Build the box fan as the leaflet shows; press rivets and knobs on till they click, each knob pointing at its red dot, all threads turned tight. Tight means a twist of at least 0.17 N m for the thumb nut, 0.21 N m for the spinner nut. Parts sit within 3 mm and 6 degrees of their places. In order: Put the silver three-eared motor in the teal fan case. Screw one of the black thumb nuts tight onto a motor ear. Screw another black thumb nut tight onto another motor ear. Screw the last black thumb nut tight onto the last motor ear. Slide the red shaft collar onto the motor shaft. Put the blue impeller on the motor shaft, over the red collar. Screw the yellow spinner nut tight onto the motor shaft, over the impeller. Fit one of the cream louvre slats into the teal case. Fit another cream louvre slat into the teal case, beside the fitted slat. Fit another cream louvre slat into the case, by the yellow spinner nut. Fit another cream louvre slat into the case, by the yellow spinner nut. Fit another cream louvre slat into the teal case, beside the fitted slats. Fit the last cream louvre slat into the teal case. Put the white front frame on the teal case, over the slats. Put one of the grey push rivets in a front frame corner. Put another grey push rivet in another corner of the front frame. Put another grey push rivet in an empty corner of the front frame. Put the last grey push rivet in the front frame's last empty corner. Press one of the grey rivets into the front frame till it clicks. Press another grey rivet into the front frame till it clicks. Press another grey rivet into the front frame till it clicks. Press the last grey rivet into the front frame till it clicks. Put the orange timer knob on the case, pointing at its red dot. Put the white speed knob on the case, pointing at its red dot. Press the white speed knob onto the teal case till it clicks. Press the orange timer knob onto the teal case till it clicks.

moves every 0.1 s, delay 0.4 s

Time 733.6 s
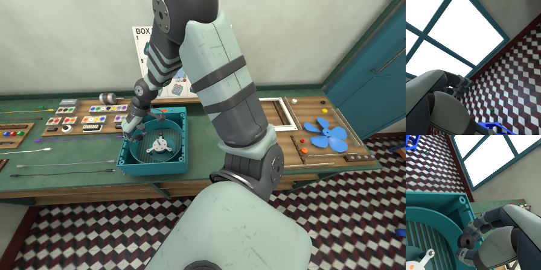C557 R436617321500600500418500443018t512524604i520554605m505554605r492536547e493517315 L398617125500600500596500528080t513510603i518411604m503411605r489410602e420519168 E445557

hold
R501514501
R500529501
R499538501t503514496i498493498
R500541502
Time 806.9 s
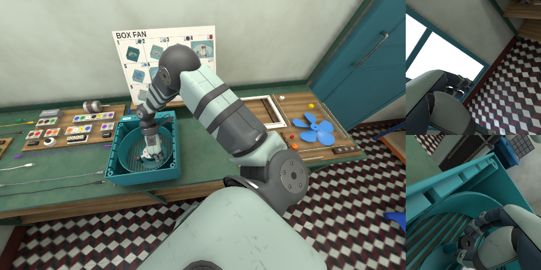C557 R453644317500600500516500401022t513522604i520557605m506556606r492534556e489544321 L378617149500600500600500507080t513510603i518411604m503411605r489410602e408519187 E457557

R502499499499554500500t501507498i500498500m500495498
R501499499499554500500t501508498i500497500m500494498r500500498e530488511
R501499499500554500500t502509498i499496500r500500498
R501499499500554500500t502510497i499496499m500493497r500500498
R500499499500553500500r500500498
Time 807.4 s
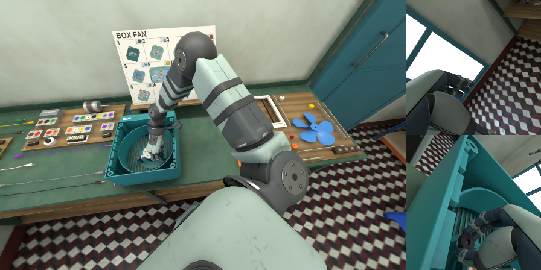C557 R453644317500600500461500408019t512524604i520556604m505555605r492534553e499540327 L378617149500600500600500507080t513510603i518411604m503411605r489410602e408519187 E457557

R501499500500550500500t502511497i499495499m500492497r500500498
R501500500500547500500r500500498e486497490
R501500500500543500500e480499488
R501499500500538500500
R501500500500535500500t502511497r500501499
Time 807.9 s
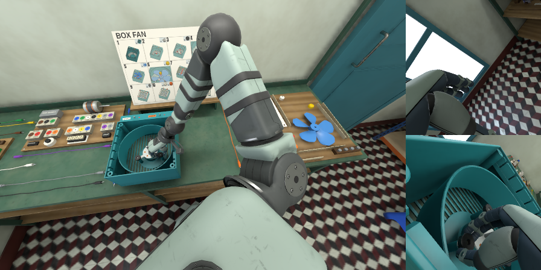C557 R453644316501600499401500485018t512524604i520555605m505555605r492534551e508534329 L377617149500600500600500507080t513510603i518411604m503411605r489410602e408519187 E457557

R501500500500537500500e464506471
R501500501500541500500e471518484
R502500501500544500500e471519483
R502500501500549500500m499493498r499501499
R502500501500553500500
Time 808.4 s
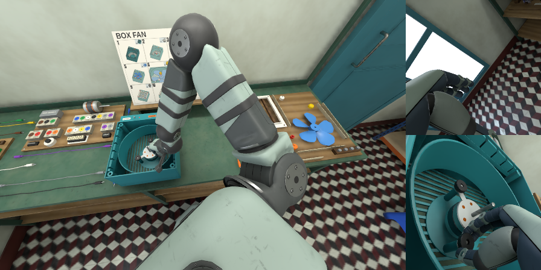C557 R453644317500600499419501558018t512524604i520555605m506555605r492534549e494532318 L377617149500600500600500507080t513510603i518411604m503411605r489410602e408519187 E457557

R502500501500554500500
R502500501500555500500
R503500501500555500500e486518489
R503500501499554500500e488516489
R503500500499554500500e489515490
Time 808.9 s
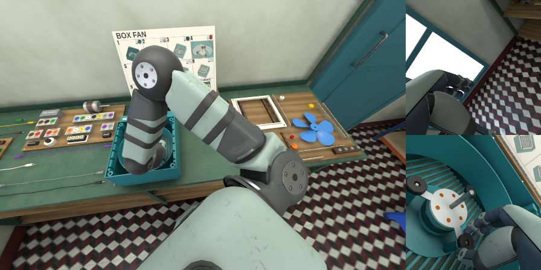C557 R453644317500600499491501600018t513524604i519555605m505554605r491536547e480539307 L378617150500600500600500507080t513510603i518411604m503411605r489410602e408519187 E457557

R503500500499554500500e491516494
R503500500499553500500e494516500
R503500500499553500500e498515507
R502500500499554500500e504512516
R502499500499554500500
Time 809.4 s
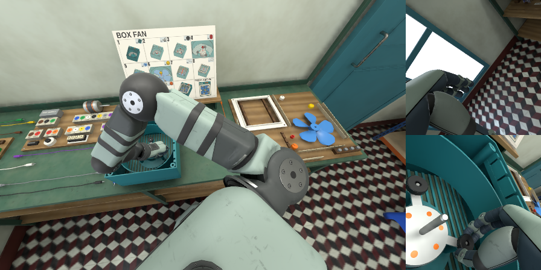C557 R454644317499600500581500559018t513523604i519554605m505553605r491536547e473548302 L378617150500600500600500507080t513510603i518411604m503411605r489410602e409519188 E457557

R502499500499554500500e522512541
R502499501499550500500
R502499501499531500500
R502499500500511500500
hold
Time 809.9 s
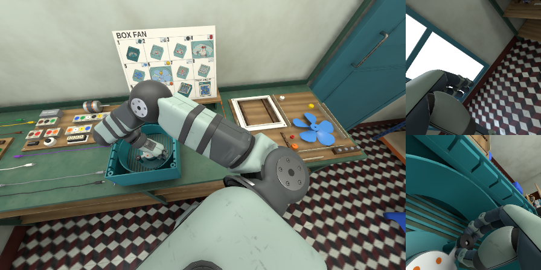C557 R453644317500600500592500462018t513523604i519554605m505553605r491536547e475555309 L378617150500600500600500507080t513510603i518411604m503411605r489410602e409519187 E457557

hold
R502499500t502516496i499494498m500493497
Rt503525491i499489496m500488495
Rt503529488i499487495m500486494e498506500
Rt503522492i499490497m500489496
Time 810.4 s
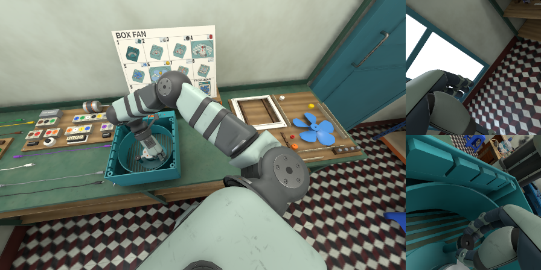C557 R453644317500600500564500423018t512523604i519554605m505554605r491536547e483559322 L378617149500600500600500507080t513510603i518411604m503411605r489410602e408519187 E457557

R502499500500498500500t501507498i499497499m500496499
R502499500500493500500t500499500i499501500m500501500
R502499499500476501500t500499500i499501500e481488473
R502499500501458501500t500499500i500501500m500501500
R502499500501449500500t500499500i500501500m500501500
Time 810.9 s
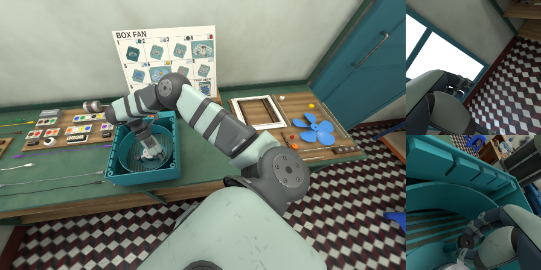C557 R453644317500600500564500423016t512524604i520553605m505554605r491536547e483560322 L378617149500600500600500507080t513510603i518411604m503411605r489410602e409519187 E457557

R501499499501447500500t500497500i500503500m500503500
R502500499500446500500t499495499i500505500m500506499r500499502e490484468
R503500500500446500500t500496500r500499504e496488482
R502500500501446500500t500498500r500500505e502488494
R501499500501446501500r501499505
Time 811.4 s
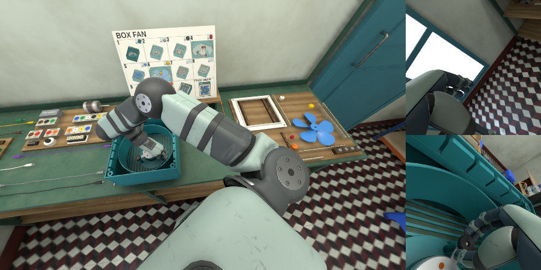C557 R453644317500600500595500468022t513521605i519556605m505556606r491536547e474554307 L378617149500600500600500507080t513510603i518411604m503411605r489410602e408519187 E457557

R501499500500447501500r501499504e507484501
R501500499500447500500i501500500r500499503e511489513
R501500500501446500500
R501499501501446501500r500500501e515489518
R501499500500447501500
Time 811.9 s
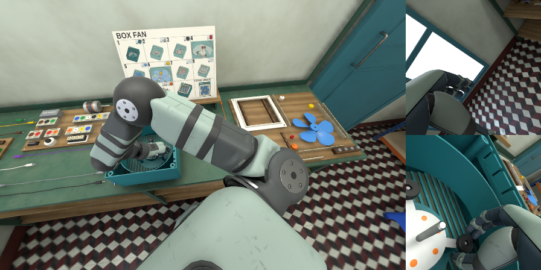C557 R454644317500600500576500565031t512517604i519561605m505562605r491535552e473545298 L378617150500600500600500507080t513510603i518411604m503411605r489410602e408519187 E457557

R500500500500447501500e523490527
R501499500501451501500
R501499500500457501500e528487523
R501499500500460500500e527483515
R501499500501461500500e527485514
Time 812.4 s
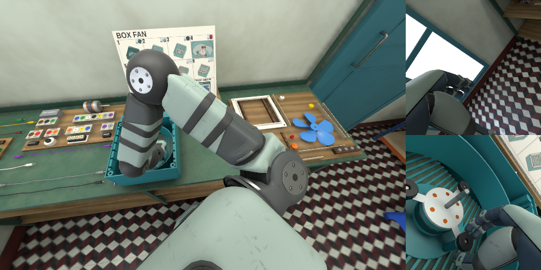C557 R454644317500600500485501599031t512517604i520561605m505562605r492534555e480538306 L378617150500600500600500507080t513510603i518411604m503411605r489410602e408519187 E457557

R500499500500462501500e527493518
R500499501500461501500
R500498501500459501500
R501499501500457500500
R501499500501452500500
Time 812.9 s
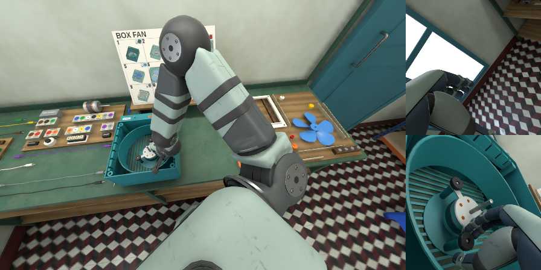C557 R454644317501600500417500556031t512517604i520561605m505562605r492534555e494531317 L377617149500600500600500507080t513510603i518411604m503411605r489410602e408519187 E457557

R501500499501448500500
R501500500500446500500
R501500501500445500500
R502500500500445500500
R502500500500446500500
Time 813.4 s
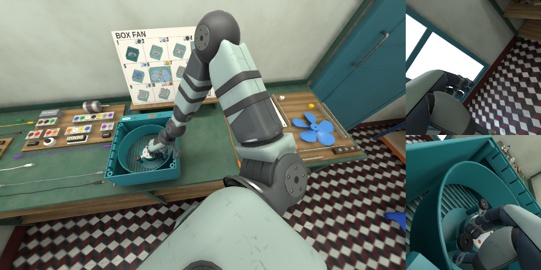C557 R453644316500600500402500481031t512517604i520561605m505562605r492534555e508533329 L377617149500600500600500507080t513510603i518411604m503411605r489410602e408519187 E457557

R502499500500446500500
R502499500500447500500
R502500500500464500500
hold
R503500500500498500500
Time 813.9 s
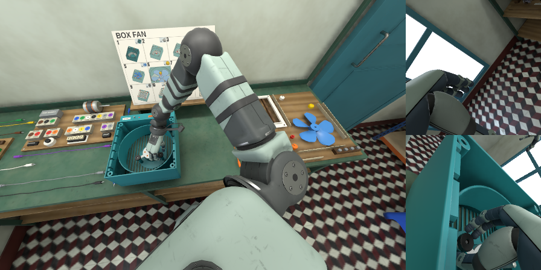C557 R453644317500600500466500406031t512517604i520561605m505562605r492534555e498540327 L377617149500600500600500507080t513510603i518411604m503411605r489410602e408519187 E457557

hold
Rt500501500
Rt500504500i500496500m501496500
R501500499501501500500t500505500
R501500499500502500500i500496500m500496500
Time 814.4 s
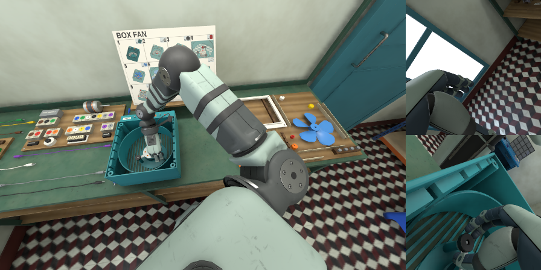C557 R454644317499600499518500402031t512517604i520561605m505562605r492534555e489545321 L378617149500600500600500507080t513510603i518411604m503411605r489410602e408519187 E457557

R502499499500502500500t500504500i500496500m500496500
R502500500500502500500t500501500i500499500m500498500
R502500500500504500500t501504499i499499500
R501500499500520500500r500500498
R501499499500541500500t501505499i499498500m500498499
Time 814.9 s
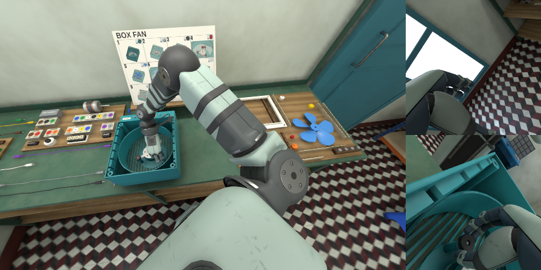C557 R453644317500600500517500401023t512522604i520557605m506558605r492534555e489544321 L378617149500600500600500507080t513510603i518411604m503411605r489410602e408519187 E457557

R501499499499552500500r500500497e535487520
R501499499499554501500
R501499499500554501500t501503500r500500498
R500499499500554500500r500501498
R500499500500554500500
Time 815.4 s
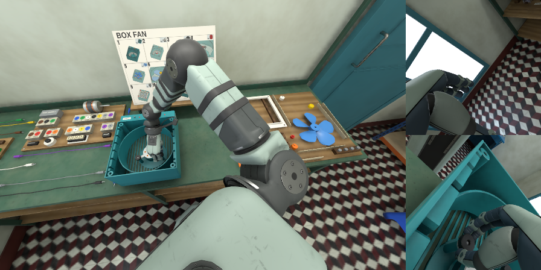C557 R454644317500600500484500401020t512523604i520556605m506557605r492534554e495542325 L378617149500600500600500507080t513510603i518411604m503411605r489410602e409519187 E457557

R500499501500554500500t502505499m500497500
R500499501500551501500
R501500501500548501500t502504499e487496490
R501500501500544500500i500498499e482499488
R501500501499539500500
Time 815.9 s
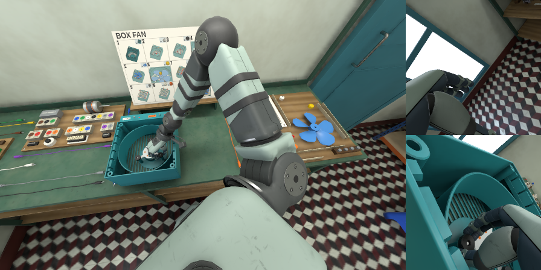C557 R453645316500600500407500462020t512523605i519555605m506556605r492535551e508535330 L377617149500600500600500507080t513510603i518411604m503411605r489410602e408519187 E457557

R501500501500536500500
R501500501500537500500e461504469
R501500501500541500500e469516483
R502500501500544500500e472520485
R502500502500548500500
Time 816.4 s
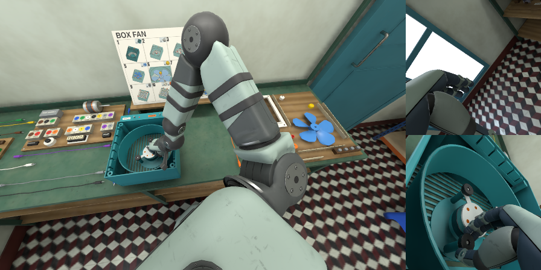C557 R453644316500600499411501546020t512524604i520555605m506556605r492535550e500532323 L377617149500600500600500507080t513510603i518411604m503411605r489410602e408519187 E457557

R502500501500553500500
R503500501500555500500
R503500501500555500500
R503500501500554500500
R503500501500554500500e487516488
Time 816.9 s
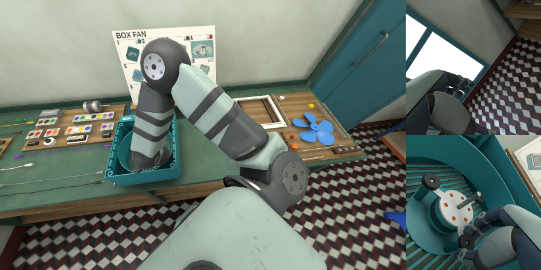C557 R453644317500600499468501595020t513523604i520555605m506555605r492535550e483538310 L377617149500600500600500507080t513510603i518411604m503411605r489410602e408519187 E457557

R503500500499548499500e489512488
R502499500499540500500t500506499i500499500e491512492
R502500501500536500500t501506499e495511496
R502500501500535500500
R502499501499534500500e497511502
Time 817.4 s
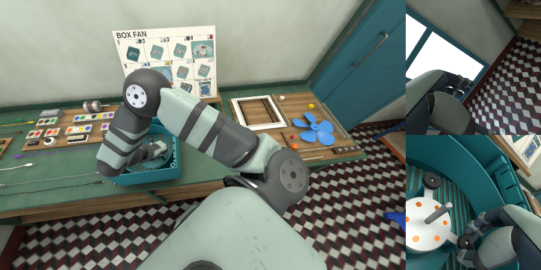C557 R454644317499600500565500576020t512522605i520555605m506554605r492535550e474547303 L378617150500600500600500507080t513510603i518411604m503411605r489410602e409519187 E457557

R502499501499534500500t503506499e499507503
R502500500500535500500
R503500501500535500500e505507515
R503499501499535500500
R503499501499535500500e514505526
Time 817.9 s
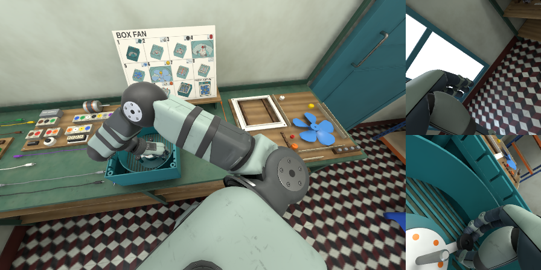C557 R454644317500600500599500515020t511522604i520555605m506555605r492535550e472552302 L378617150500600500600500507080t513510603i518411604m503411605r489410602e409519188 E457557

R502500501500535500500
R502499501500534500500
R503499501500523501500
hold
R502499500500501500500
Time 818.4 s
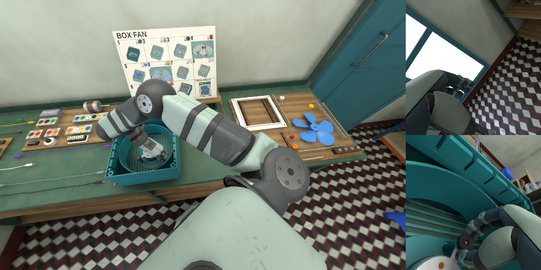C557 R454644317500600500587500450020t511522604i520555605m506555605r492535550e476556312 L378617150500600500600500507080t513510603i518411604m503411605r489410602e409519187 E457557

hold
hold
Rt502504499
R502500500500499501500t501502500i500499500m500499500
Rt500499500i500501500m500501500
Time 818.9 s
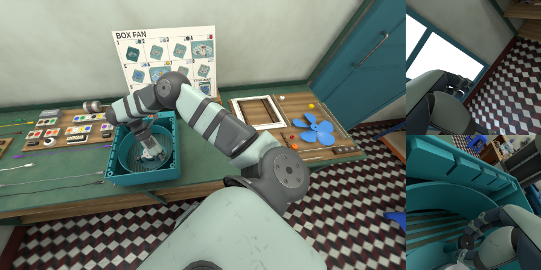C557 R453644317500600500565500424020t512523604i520555605m506556605r492535550e483559321 L378617149500600500600500507080t513510603i518411604m503411605r489410602e408519187 E457557

hold
Rt500499500i500501500m500501500
Rt500499500i500502500m500501500
Rt500498500i500503500m500503500
R502499499t500496500i500504500m500504500
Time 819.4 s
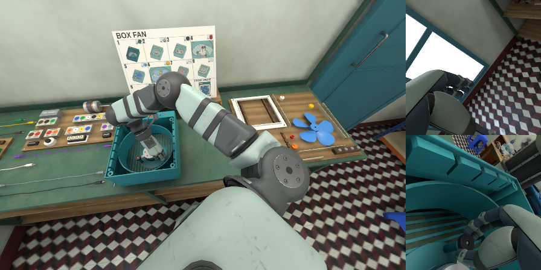C557 R453644317500600500566500425022t512522605i520556605m506557606r492535550e483559321 L378617149500600500600500507080t513510603i518411604m503411605r489410602e408519187 E457557

Rm500504500r500500501
Ri500502500r500499503
Rt501499500m500501500r500499504
Ri500501500
Rr500500502e498507500
R501500500500497500500
R501500499500479500500r500500501e482492476
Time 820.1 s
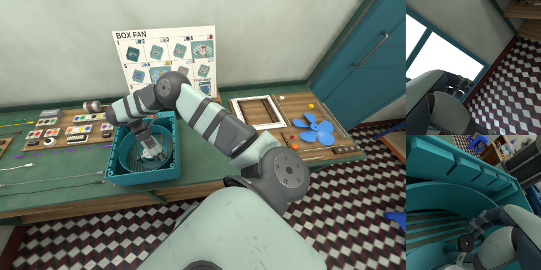C557 R453644317500600500566500425030t512518605i520560605m506562606r492534552e483559321 L378617149500600500600500507080t513510603i518411604m503411605r489410602e408519187 E457557

R501499499500460500500
R501498499501451500500
R502499499501448500500
R503500500501448500500
R503500501500448500500e496486480
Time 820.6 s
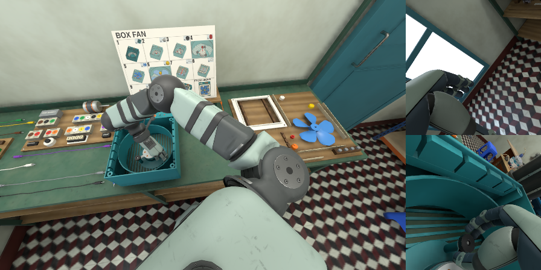C557 R453644317499600500580500441031t513518605i520561605m506562606r492534555e479558317 L377617149500600500600500507080t513510603i518411604m503411605r489410602e408519186 E457557

R502500501500448501500e501488493
R501499500500448501500e504486497
R501499499501448500500e507485501
R501499499501448500500e509487507
R501499500500448501500e511487511
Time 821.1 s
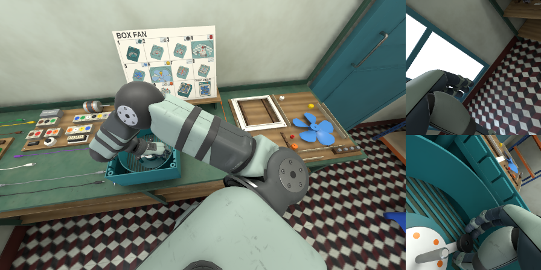C557 R454644317500600500594500534031t513518605i520561605m506562606r492534555e471549299 L378617150500600500600500507080t513510603i518411604m503411605r489410602e408519187 E457557

R501500500500448501500e513488516
R501500500501447501500e516491521
R501500500501448501500
R501499500500450501500
R501499500500453500500e530488529
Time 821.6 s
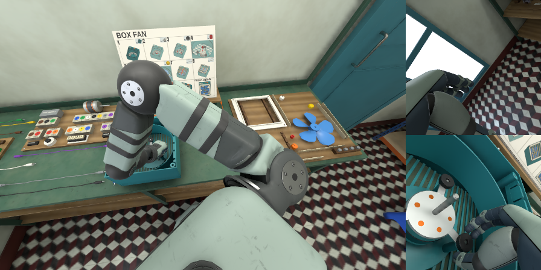C557 R454644317500600499523501597031t513518605i520561605m506562606r492534555e476541301 L378617150500600500600500507080t513510603i518411604m503411605r489410602e408519188 E457557

R501499501501456500500e531486523
R501499501501460501500e529485517
R501499500500462501500e526489515
R500498500500462500500
R500498500500461501500
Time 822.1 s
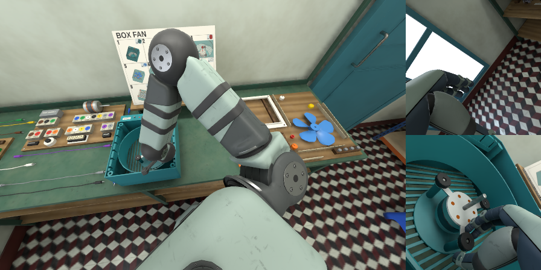C557 R454644317501600499435501576031t513518605i520561605m506562606r492534555e488535314 L377617149500600500600500507080t513510603i518411604m503411605r489410602e408519187 E457557

R501499500500460501500
R501500500500455500500
R500500500501450500500
R500499500501447501500
R501499500500447500500
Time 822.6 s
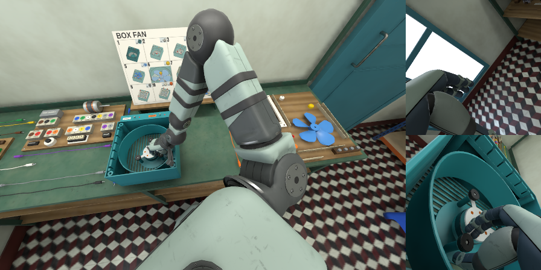C557 R454644317500600500401500514031t513518605i520561605m506562606r492534555e504532326 L377617149500600500600500507080t513510603i518411604m503411605r489410602e408519187 E457557

R502500500500447500500
R502500500500447500500
R502500500501447500500
R502500500501451500500
R502499499500470499500
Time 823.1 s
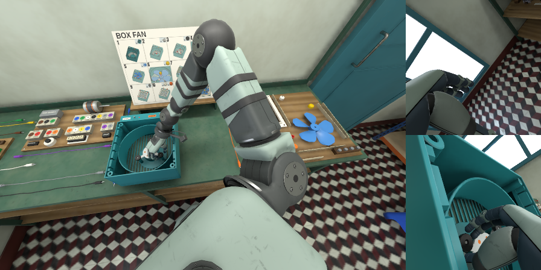C557 R453644317500600500431500428031t513518605i520561605m506562606r492534555e506537330 L377617149500600500600500507080t513510603i518411604m503411605r489410602e408519187 E457557

R502499499500490499500
R503500500500499500500
hold
Rt500502500i500499500m500497500
Rt500505500i500495500m500494500
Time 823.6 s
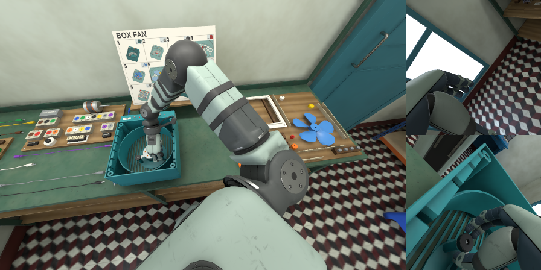C557 R453644317500600500501500400031t513518605i520561605m506562606r492534555e492543324 L378617149500600500600500507080t513510603i518411604m503411605r489410602e409519187 E457557

R501500499t500505500i500492500
R501501499500501500500t500505500i500495500m500494500
Rt500505500i500495500m500494499
R502500500500501500500t500504499i499498500m500497499
R502500500500502500500t501514496i499493498m499493497r500500498
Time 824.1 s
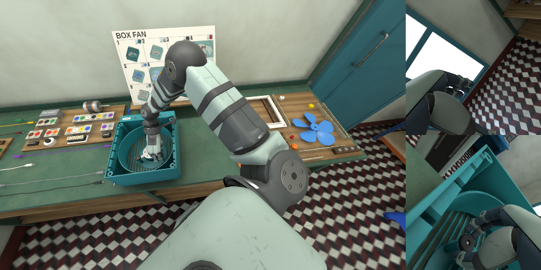C557 R453644317500600500501500400025t513520605i520558605m506558606r492534555e492543324 L377617149500600500600500507080t513510603i518411604m503411605r489410602e408519187 E457557

R502500500500502500500t503524491i498489496m499488495
R501500500500504500500t503527489i498487495m499486494r500500497
R501500500500512500500t504527489i498487496m499485494
R501499500500520501500r500500498
R501499499500524501500i498487495r500500498
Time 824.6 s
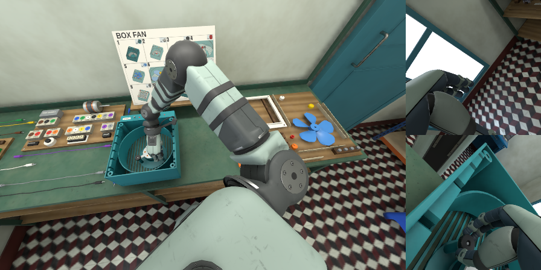C557 R454645317500600500498500400018t512523604i520553605m505555606r492534554e492543324 L377617149500600500600500507080t513510603i518411604m503411605r489410602e408519187 E457557

R501499499500525500500r500500498
R500499500499525500500
R500499500499525500500r500500498
R500499500500525500500
R500499500500525501500
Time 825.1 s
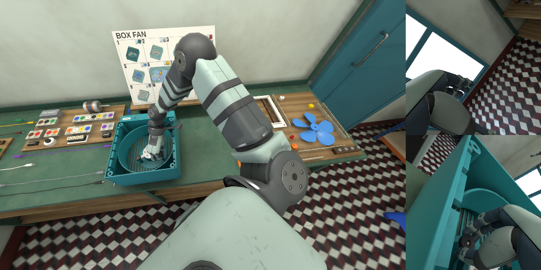C557 R453645317500600500468500405016t512525604i520552605m504554606r492534551e497541327 L377617149500600500600500507080t513510603i518411604m503411605r489410602e408519187 E457557

R500499500500525501500r500501498
R500499500500523500500
R500499501500514500500
hold
Rm501485492r500501499
